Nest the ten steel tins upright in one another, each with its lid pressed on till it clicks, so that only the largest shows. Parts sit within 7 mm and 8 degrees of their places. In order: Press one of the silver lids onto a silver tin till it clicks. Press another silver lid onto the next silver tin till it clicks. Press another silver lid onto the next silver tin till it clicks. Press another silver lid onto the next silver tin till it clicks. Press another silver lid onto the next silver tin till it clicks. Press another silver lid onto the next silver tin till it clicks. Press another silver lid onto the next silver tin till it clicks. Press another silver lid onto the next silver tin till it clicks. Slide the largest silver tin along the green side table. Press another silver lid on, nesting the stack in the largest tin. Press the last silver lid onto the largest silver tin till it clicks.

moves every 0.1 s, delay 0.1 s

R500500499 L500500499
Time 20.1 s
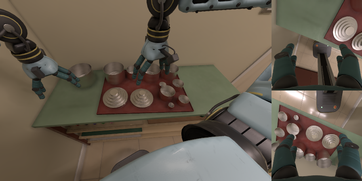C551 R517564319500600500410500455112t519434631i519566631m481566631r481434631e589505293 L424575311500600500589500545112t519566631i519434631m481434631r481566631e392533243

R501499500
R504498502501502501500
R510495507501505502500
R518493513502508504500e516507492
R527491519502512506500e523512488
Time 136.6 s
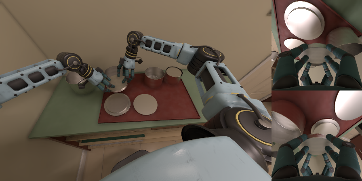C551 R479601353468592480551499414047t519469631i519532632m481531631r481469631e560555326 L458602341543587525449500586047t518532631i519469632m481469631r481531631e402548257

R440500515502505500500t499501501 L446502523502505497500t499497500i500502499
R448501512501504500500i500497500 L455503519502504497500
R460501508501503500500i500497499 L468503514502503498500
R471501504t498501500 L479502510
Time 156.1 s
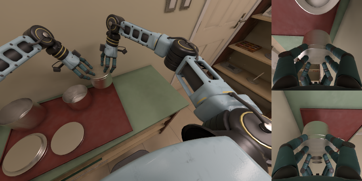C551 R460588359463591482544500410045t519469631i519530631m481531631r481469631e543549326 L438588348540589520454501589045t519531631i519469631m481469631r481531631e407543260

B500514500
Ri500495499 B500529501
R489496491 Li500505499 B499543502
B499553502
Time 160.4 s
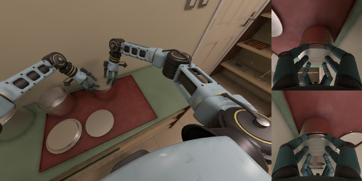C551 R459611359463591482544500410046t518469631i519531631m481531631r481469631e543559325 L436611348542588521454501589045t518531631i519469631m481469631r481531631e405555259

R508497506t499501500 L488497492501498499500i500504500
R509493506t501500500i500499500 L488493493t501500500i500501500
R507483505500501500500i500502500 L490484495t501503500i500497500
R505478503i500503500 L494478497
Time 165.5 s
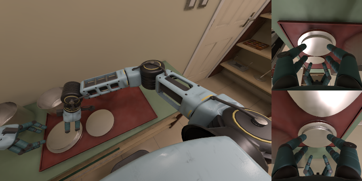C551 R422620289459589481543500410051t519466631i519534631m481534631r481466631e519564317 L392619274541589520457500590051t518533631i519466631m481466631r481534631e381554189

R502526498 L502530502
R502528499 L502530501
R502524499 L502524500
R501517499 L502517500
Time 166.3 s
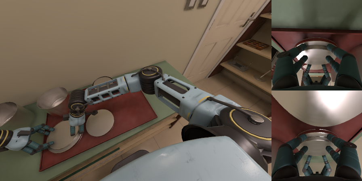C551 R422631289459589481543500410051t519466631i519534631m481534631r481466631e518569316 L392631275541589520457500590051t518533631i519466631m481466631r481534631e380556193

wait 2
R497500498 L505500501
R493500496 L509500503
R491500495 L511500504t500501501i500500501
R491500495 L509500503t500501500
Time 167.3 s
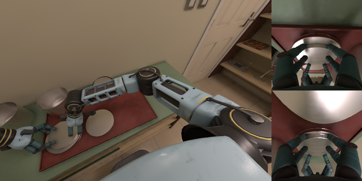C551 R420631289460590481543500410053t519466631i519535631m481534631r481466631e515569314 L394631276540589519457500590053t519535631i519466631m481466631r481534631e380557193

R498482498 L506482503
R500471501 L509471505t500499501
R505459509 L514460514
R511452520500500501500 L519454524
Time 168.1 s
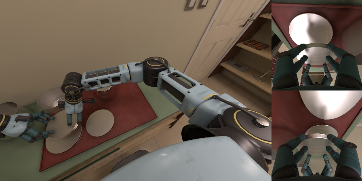C551 R426612300462590481544500410053t519465631i519535631m481534631r481466631e525559321 L401612288541589520457500590053t519534631i519465631m481466631r481534631e379553203

R530471556t499502499 L539473560501499497500e504493559
R531475558501500499500i500497500 L540477562502499496500i500502500e508494561
R532479559t499502500 L540482563e512496562
R532482560501500499500 L541485564502499497500e518495563
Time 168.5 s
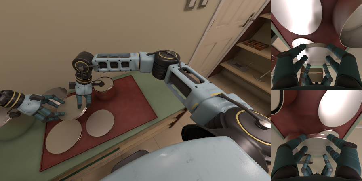C551 R436603318464591482544500410053t519465631i519535631m481534631r481466631e534556324 L411604306543588520456500590053t519534631i519465631m481466631r481534631e380551221

R532486561501500499500 L541488564502498497500
R533490561501500499500i500497501 L542492565502498497500t499499499i500503500
R533493562501499499500 L542495565502499497500
R533497560i500496501 L541499564503499497500
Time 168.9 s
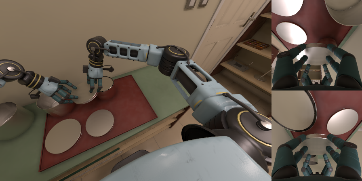C551 R447598338466592482545500411053t518465631i519535631m481534631r481466631e540554326 L422600326545587521455501589053t519534631i519465631m481466631r481534631e388549240

R529502553501500499500 L538503557
R524506544t500503500i500496500 L532507548t499498500
R516510530501500500500 L525510534502499498500
R509511518 L518510522t499498501
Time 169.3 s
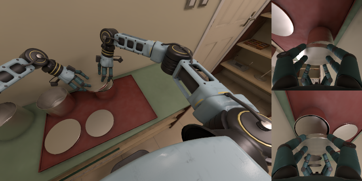C551 R457599356467593483545499411053t519465631i519534632m481534631r481466631e540554325 L432602343546586522455501589053t518534630i519465631m481466631r481534631e400552255

R503509508 L512507511i500504500
Ri500496499 L508504505
Rt499503500
R497500496
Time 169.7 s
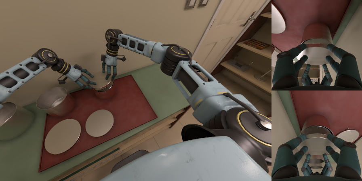C551 R459601360468593483546500411053t519466631i519535632m481534631r481466631e540555325 L434604347547585523455501589053t518535631i519466631m481466631r481534631e402553257

hold
Ri500495500
hold
R497503496 L505501500t499497500
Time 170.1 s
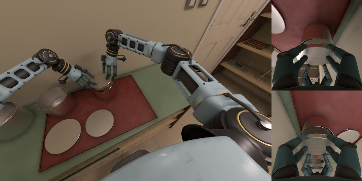C551 R459602360468593483545500411053t519466631i519535631m481534631r481466631e540555326 L434605347547585523455500589053t518535631i519465631m481466631r481534631e402553258

R496510496499500502500 L505507500500500501500
R496516496499500503500 L504512500
R496518496 L505514500
R497515496 L505513500t500497499
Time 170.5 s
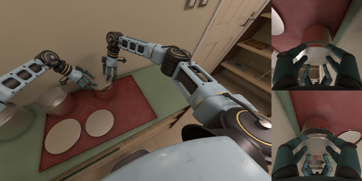C551 R459606360466593483545500411053t519466631i519535631m481534631r481466631e541557326 L434608347545586523454500589053t518534631i519465631m481466631r481534631e403554258

R497511495i500494500 L505509499i500505499
R497506496 L506505500
R498503496t499504499 L507502501
R500501497 L508500501
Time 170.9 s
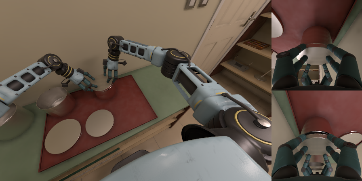C551 R459609360466593483545500411053t519466631i519535631m481534631r481466631e541558326 L434611347545586523455500589053t519534631i519465631m481466631r481534631e403555258

R501500498 L509499502
R501500498499500502500 L509499502500499500500i500506500
R501502498498500504500t499504500i500494499 L509499502499499502500t499498500
R501505498497500506500 L509498502498499504500
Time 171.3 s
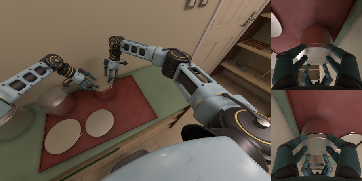C551 R460609361465592482545500411053t518466631i519535631m481534631r481466631e542559326 L435611348544587523454500589053t519534631i519465631m481466631r481534631e404555259

R501507498497500508500 L509498502497500506500t499498501
R501507498497500507500 L509499502498500505500
R500505498i500494500 L508501502i500507500
R498503497
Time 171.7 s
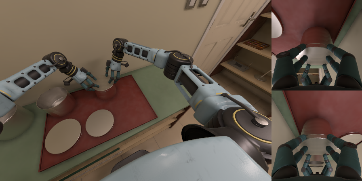C551 R461611361460589480545500411052t518466631i519534631m481534631r481466631e545561326 L436611348539590520454500589053t518534631i519465631m481466631r481534631e407554261

L506501500500500500500
Rt500505500
Lt500497500i500507500
R497499496 Li500507500
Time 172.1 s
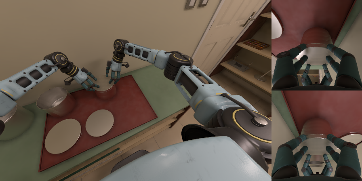C551 R461612361459589479545500411052t518466631i519534631m481534631r481466631e545561326 L436612348538590520454500589053t518534632i519465631m481466631r481534631e407554261

Lt500497499
R497500496 L505500501i500507500
R497503497 L505503501
R497507497 L505507501
R497509497 L505510500i500508500
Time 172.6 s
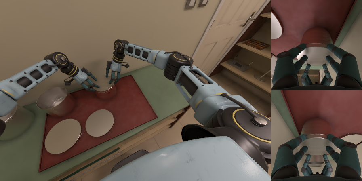C551 R461613361459589479545500411052t519466631i519534631m481534631r481466631e545562326 L436613349538590519455500589052t519534631i519465631m481466631r481534631e407554262

R497510496 L505510500
R497511496i500494500 L505511501
R496511497 L505511501t499497500
L505510502
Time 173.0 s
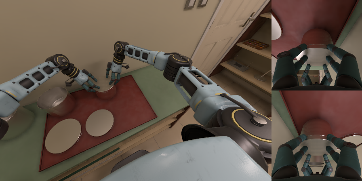C551 R461614362459589480545501411051t519466631i519533631m481533631r481466631e544563327 L436614349539590520455500589052t519535631i519466631m481466631r481534631e407556263

L505509502
R496506497i500495500 L505506503
R495502497m500501501 L506502503
R494500496 L507500504500501500500t499496501m500498501
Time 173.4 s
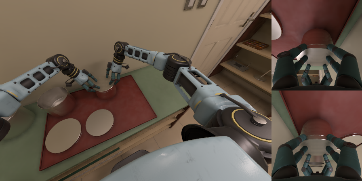C551 R461614362459589480545501411051t519466631i519533631m481533631r481466631e544563327 L436614349539590520454500589052t519535631i519466631m481466631r481534631e408556263

R492499495 L509498504501502500500r500500501
R492497495i500495500r500499500 L509497503501502499500
R492495494 L510495502t499497500i500508499
R493493494m500501500 L510493502
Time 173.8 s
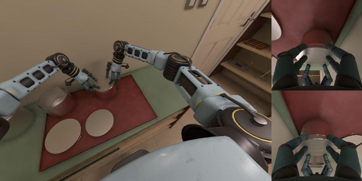C551 R461614361460589480545500411052t519467631i519535631m481535631r481466631e544562326 L436614349538591519456500590052t519534631i519465632m481465632r481534631e408555262

R493490494 L510490501
R492487493t498503499 L508487500m500501500
R490484491t498503499 L506484499
R487478490t498502499i500493500m500499500 L503479498i500508498m500501499
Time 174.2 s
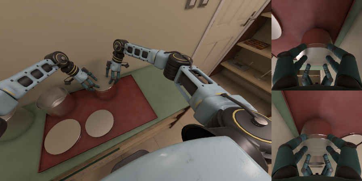C551 R461612361460589480545500411052t519467631i519535631m481535631r481466631e545561325 L436611348538591518456500590052t519534631i519466632m481465632r481534632e408554261

R483472490m500499500 L499472498
R479463490t498503500 L495463497501501498500
R475455489 L492456496
R473449488 L490450495t498496499
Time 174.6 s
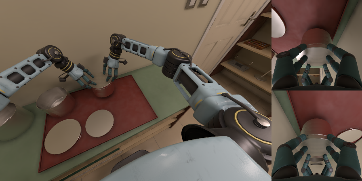C551 R457602360460589479545499411052t519466631i519534631m481534631r481466631e541557325 L432602348538591519456500590053t519535631i519466631m481466631r481534632e406549260

R473447487t497503500 L489448495
R475451487i500494499 L491452495
R477458488 L494458496
R481467489 L498468497t497495500i500508500
